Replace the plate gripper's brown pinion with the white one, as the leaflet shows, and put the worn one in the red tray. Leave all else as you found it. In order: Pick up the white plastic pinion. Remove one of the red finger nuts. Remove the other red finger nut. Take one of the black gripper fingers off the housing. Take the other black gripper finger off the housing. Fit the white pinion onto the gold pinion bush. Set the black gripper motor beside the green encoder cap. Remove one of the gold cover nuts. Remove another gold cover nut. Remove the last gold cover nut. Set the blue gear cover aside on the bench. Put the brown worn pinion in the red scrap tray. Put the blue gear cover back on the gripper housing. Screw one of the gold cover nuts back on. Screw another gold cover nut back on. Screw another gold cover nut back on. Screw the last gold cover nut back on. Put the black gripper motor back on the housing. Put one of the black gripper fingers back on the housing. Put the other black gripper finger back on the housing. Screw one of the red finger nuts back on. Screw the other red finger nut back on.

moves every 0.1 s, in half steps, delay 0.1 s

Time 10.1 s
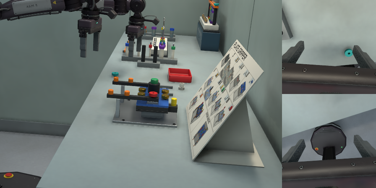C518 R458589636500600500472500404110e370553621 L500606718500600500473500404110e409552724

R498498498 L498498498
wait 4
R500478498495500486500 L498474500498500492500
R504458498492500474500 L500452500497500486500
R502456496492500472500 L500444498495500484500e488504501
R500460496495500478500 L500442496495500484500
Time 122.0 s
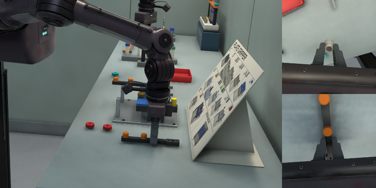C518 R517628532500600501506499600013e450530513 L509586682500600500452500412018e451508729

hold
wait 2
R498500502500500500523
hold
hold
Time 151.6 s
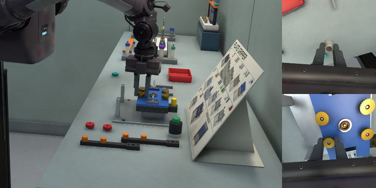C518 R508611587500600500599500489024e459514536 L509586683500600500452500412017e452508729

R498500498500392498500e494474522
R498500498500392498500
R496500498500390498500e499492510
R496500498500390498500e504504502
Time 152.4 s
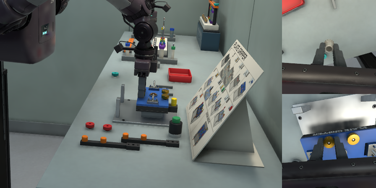C518 R508611587500600500501500600024e458507540 L509586683500600500452500412017e452508729

R496500498500392500500e502502502
R496500498500392500500e504502502
R496500498500390500500e504504502
R496500498500392500500e502500504
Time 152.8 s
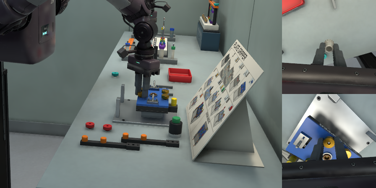C518 R508611587500600500427500568024e457507540 L509586683500600500452500412017e451508729

R496500498500392500500e504504500
R496500498500390500500e504502502
R498500498500390500500e502502502
R498500498500392500500
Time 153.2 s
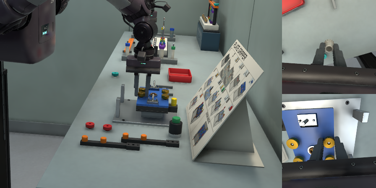C518 R508611587500600500400500491024e458507540 L509586683500600500452500412017e452508729

R498500498500398500500
R498500498500432500500
hold
R498500498500496500500
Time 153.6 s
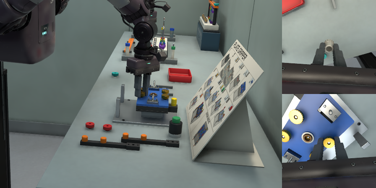C518 R508611587500600500430500429024e457505542 L509586683500600500452500412017e452508729

hold
R498500498500500500515
R498500498500502500510
hold
hold
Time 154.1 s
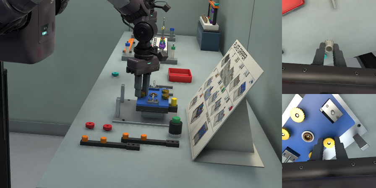C518 R508611587500600500431500428024e456504542 L509586683500600500452500412017e452508729

R498500498500500500500
hold
R496496500500504500500
R496496500500542500500
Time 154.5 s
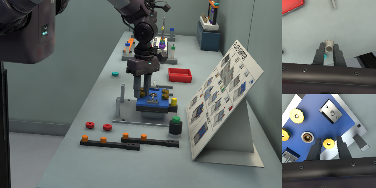C518 R508611587500600500431500428034e457505542 L509586683500600500452500412017e451508729

R498498498500586500500
R498500498500604500500
R498500498500608498500
R498500498500610498500
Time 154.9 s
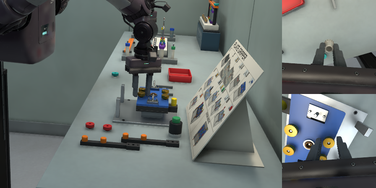C518 R507611587500600500404500473034e458508539 L509586683500600500452500412017e451508729

R498500498500610500500
R498498498500608500500
R496498500500608500500
R496500500500608500500e507522492
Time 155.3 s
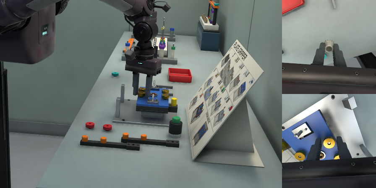C518 R508611587500600500415500553034e460515535 L509586683500600500452500412017e451508729

R498500498500608500500
R498498498500610500500e504512496
R496500498500610500500e502504500
R498500498500608500500e502500504
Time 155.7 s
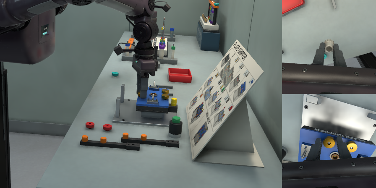C518 R508611587500600500483500599034e461519533 L509586683500600500452500412017e451508729

R498498500500608500500e502500504
R498498500500608500500e502498504
R496498498500608500500e502500502
R496498498500610500500e504506500
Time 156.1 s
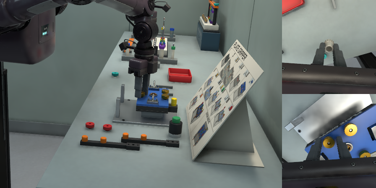C518 R508611587500600500561500579034e461518533 L509586683500600500452500412017e451508729

R498500498500610500500e502502502
R498500498500608500500e504504504
R498498500500608500500e502500504
R498498498500608500500e502502502
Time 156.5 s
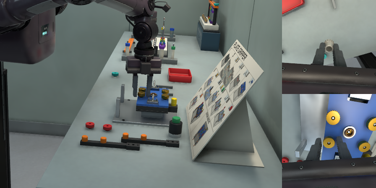C518 R508611587500600500600500507034e461519533 L509586683500600500452500412017e451508729

R496498498500608500500e502498504
R496500498500610500500
R498500500500604500500e504502504
R498500498500566500500
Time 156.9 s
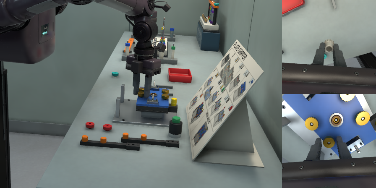C518 R507611587500600500572500431034e461519533 L509586683500600500452500412017e451508729

R498498500500524500500e500494506
hold
hold
R496498498500500500467
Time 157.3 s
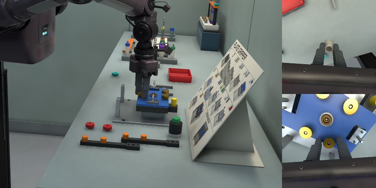C518 R508611587500600500549500413034e461518534 L509586683500600500452500412017e451508729

hold
hold
hold
hold
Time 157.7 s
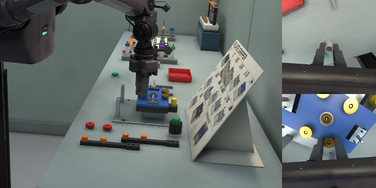C518 R507611587500600500548500413024e460518534 L509586683500600500452500412017e451508729

hold
R498498498500494500500
R498500498500458500500
R498500500500416500500
R498500500500396500500e495476514
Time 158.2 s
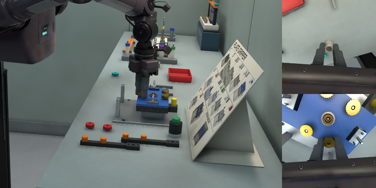C518 R507611587500600500560500420024e460517534 L509586683500600500452500412017e451508729

R498500500500390500500
R498500500500390500500e495474518
R496500500500392500500
R496500500500392500500
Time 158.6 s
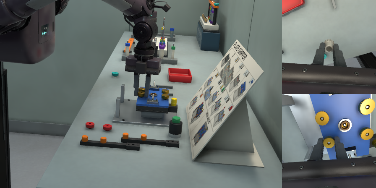C518 R508611587500600500599500489024e459512537 L509586683500600500452500412017e452508729

R496500500500390500500
R496500500500390500500e497490510
R496500500500392500500e502502502
R496498500500392500500
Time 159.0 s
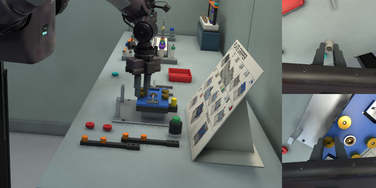C518 R508611587500600500575500566024e458507540 L509586683500600500452500412017e452508729

R496498500500390500500e504504502
R496498500500390500500e506510496
R496498498500392500500
R496498498500392500500e504504502
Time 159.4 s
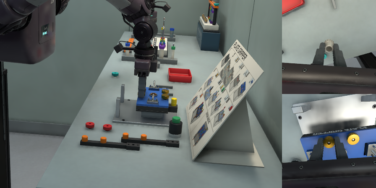C518 R508611587500600500501500600024e458508539 L509586683500600500452500412017e451508729

R496498498500392500500
R496498498500392500500e504506502
R496498498500392500500
R496498498500392500500e504502504
